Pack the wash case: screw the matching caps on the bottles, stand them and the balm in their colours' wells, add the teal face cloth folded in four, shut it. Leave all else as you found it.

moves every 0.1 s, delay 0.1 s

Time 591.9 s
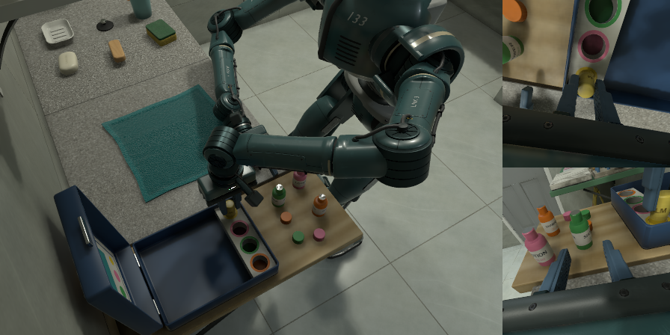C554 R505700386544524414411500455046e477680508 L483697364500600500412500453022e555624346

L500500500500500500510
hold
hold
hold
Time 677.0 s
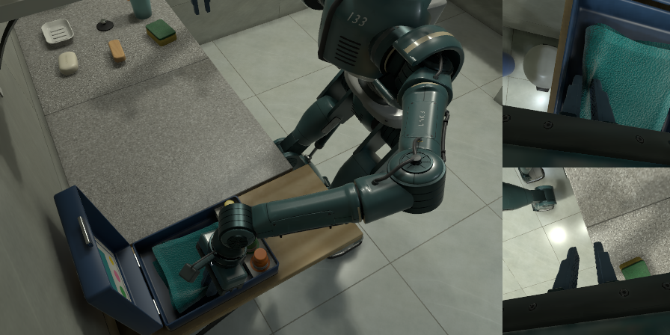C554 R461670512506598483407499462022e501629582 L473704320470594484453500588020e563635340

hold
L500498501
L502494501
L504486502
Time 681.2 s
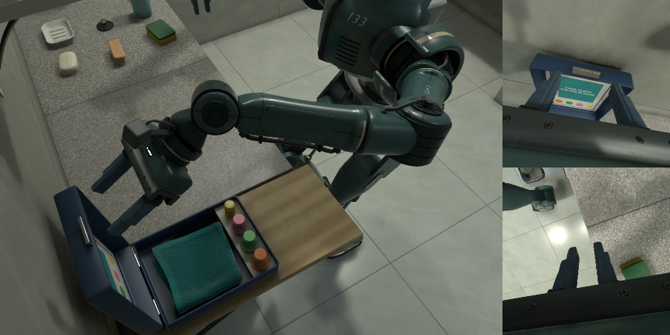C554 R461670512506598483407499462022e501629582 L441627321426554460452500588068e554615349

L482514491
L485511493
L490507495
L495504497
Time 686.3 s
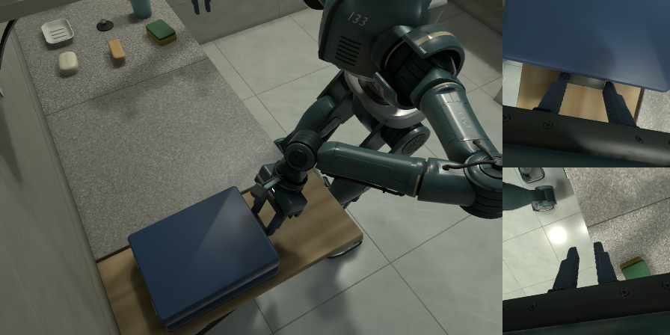C554 R462670512506598483407499462022e501629582 L501695353465592481453500588050e590633337

L498514498e496497500
L498514498e495498500
L497513498
L497515498
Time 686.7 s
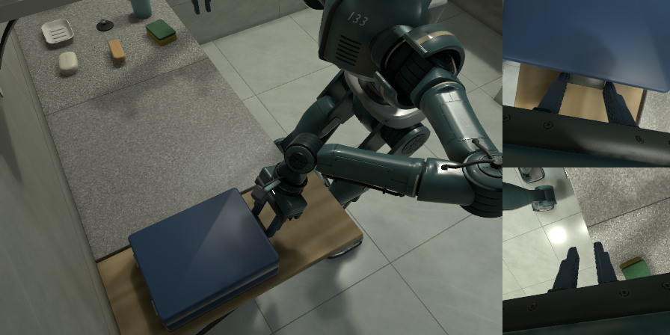C554 R462670513506598483407499462022e501629582 L501697353464591481453500588050e589632337

L498516498
hold
hold
L499508499501500499500
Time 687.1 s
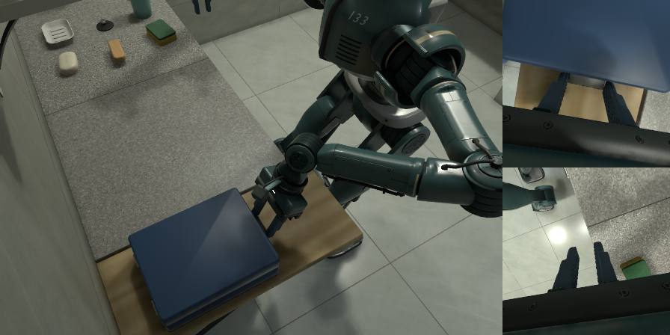C554 R462670513506598483407499462022e501629582 L501697353464591480453500588050e589633337

L500502499500500500514
L500500499
hold
hold
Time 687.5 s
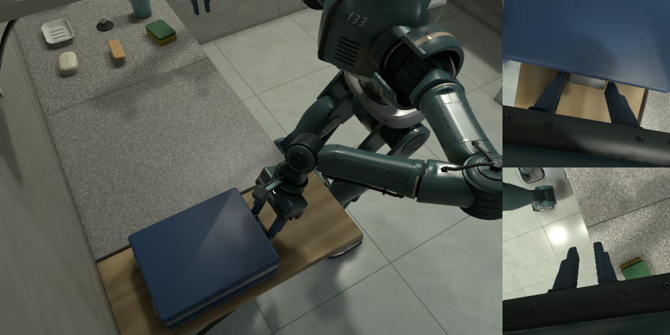C554 R461670512506598483407499462022e501629582 L501697353464591480453501588064e590633337

L500499500
L501495501
L504489502
L510479503
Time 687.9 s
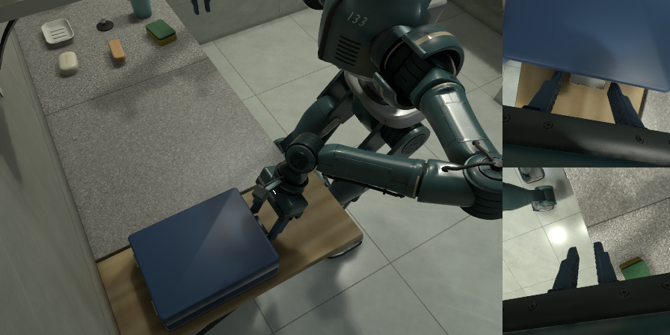C554 R461670512506598483407499462022e501629582 L501696353464591480453500588064e591633337

L516471503
L524467496
L530468489
L531472486
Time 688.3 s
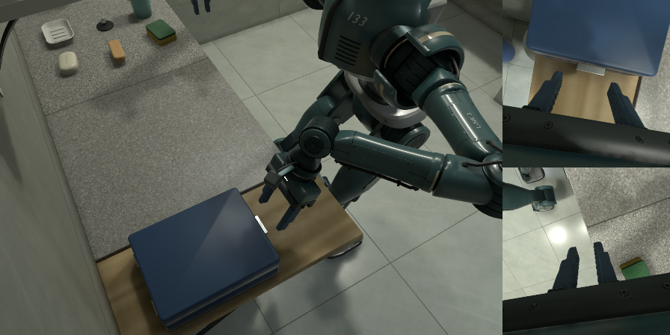C554 R461670512506598483407499462022e501629582 L509684353464591480453500588064e602636338

L528477486
L520484489
L512490493
L505496497
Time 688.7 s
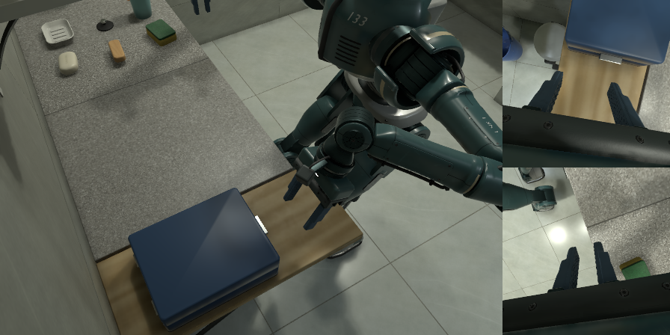C554 R462670512506598483407499462022e501629582 L520675348464591480453500588064e611641340

hold
L500500500
hold
hold
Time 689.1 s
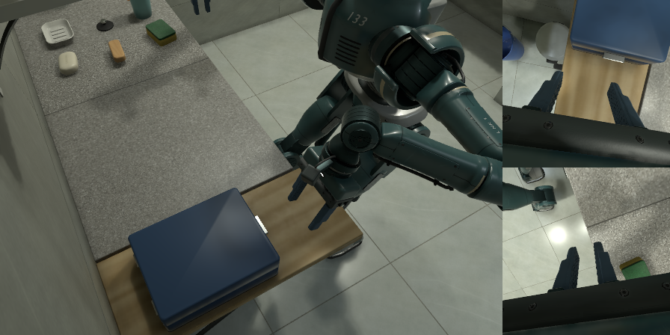C554 R461670512506598483407499462022e501629582 L520674347464591480452501588064e611641340

hold
hold
hold
hold
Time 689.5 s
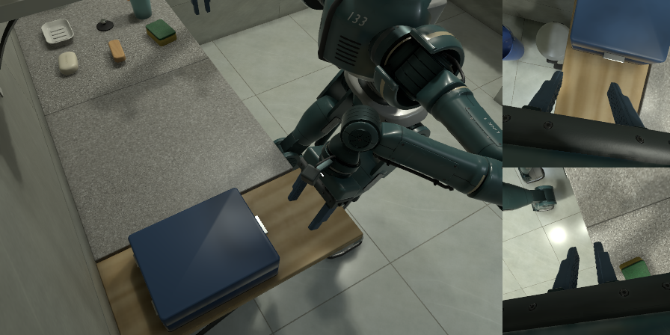C554 R461670512506598483407499462022e501629582 L520674347464591480452501588064e611641340

hold
hold
hold
hold
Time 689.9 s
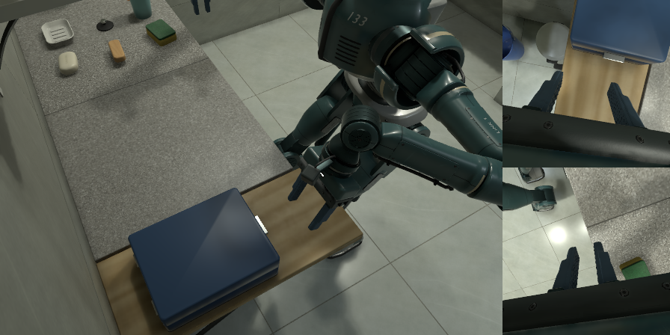C554 R461670512506598483407499462022e501629582 L520674347464591480452501588064e611641340

done
